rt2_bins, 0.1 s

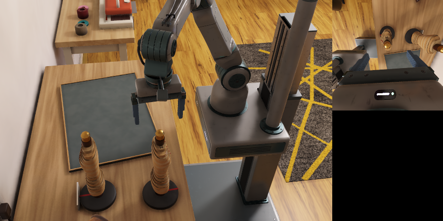R 376 363 346, 0 1 -100, 99 10 1, 110. Base. Camera 438 1070 1014, -9 -73 -67, -99 11 1

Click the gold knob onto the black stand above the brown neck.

0 129 122 134 128 128 128 0 128 128 128
